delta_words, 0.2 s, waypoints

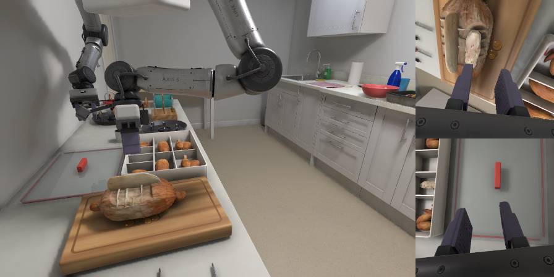R -456 226 833, 27 72 -64, -92 0 -39, 40. L -189 229 522, 10 93 -34, -27 36 90, 33. Base. Camera 393, 0 36 93, 100 1 0

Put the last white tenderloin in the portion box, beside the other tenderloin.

R right 0 L right 5 down 4 near 22 tipnear 1 ccw 1 B500500500
